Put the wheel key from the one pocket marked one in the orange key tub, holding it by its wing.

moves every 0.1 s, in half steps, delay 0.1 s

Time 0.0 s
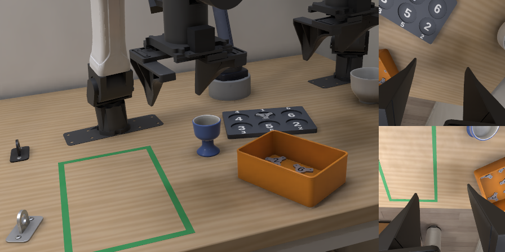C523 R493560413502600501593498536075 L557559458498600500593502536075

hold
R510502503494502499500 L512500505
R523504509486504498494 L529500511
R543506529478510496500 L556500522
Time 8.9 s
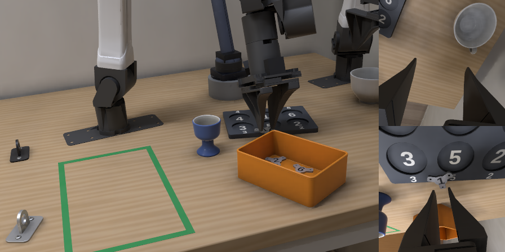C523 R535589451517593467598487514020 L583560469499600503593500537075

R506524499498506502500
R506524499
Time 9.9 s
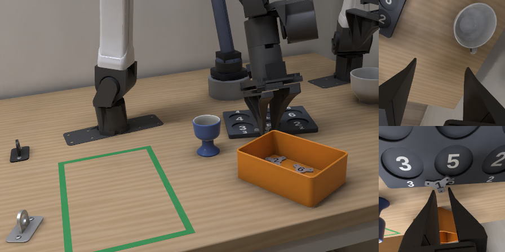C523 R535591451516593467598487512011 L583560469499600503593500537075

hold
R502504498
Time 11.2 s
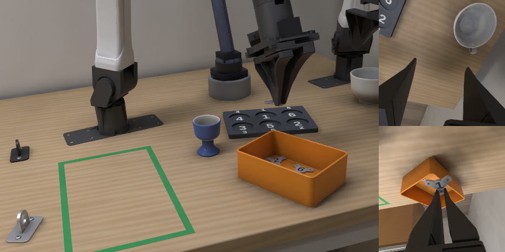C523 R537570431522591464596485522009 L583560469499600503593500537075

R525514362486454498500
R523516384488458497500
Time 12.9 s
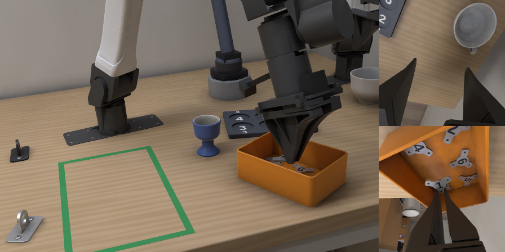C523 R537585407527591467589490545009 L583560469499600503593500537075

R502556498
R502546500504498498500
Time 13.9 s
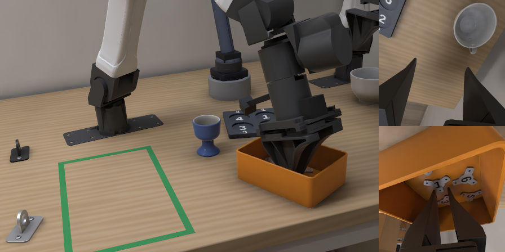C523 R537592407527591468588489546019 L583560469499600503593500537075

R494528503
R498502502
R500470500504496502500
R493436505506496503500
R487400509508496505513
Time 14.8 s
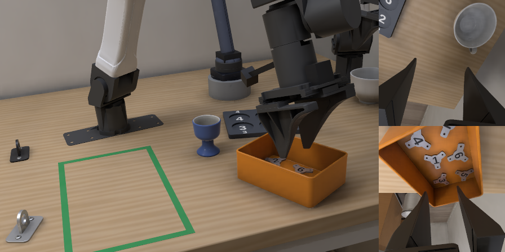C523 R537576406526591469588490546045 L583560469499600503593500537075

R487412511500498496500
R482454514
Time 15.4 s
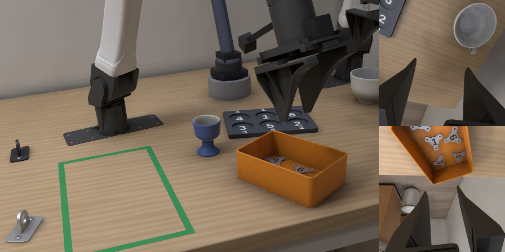C523 R537565406527591468588490546045 L583560469499600503593500537075

R493478505
hold
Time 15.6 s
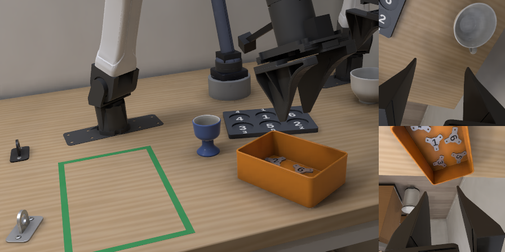C523 R537565406527591468588490546045 L583560469499600503593500537075

hold
hold
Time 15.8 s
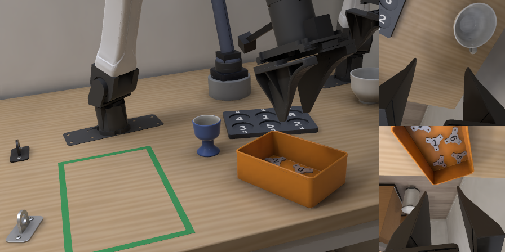C523 R537565406527591468588490546045 L583560469499600503593500537075

hold
hold
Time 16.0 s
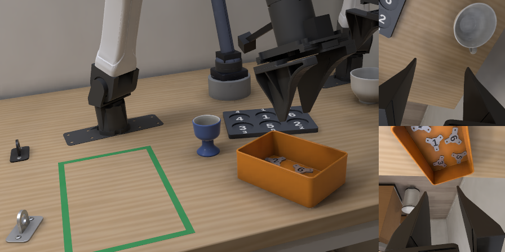C523 R537565406527591468588490546045 L583560469499600503593500537075

hold
hold
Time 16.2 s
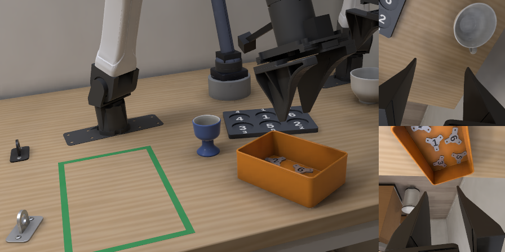C523 R537565406527591468588490546045 L583560469499600503593500537075

done
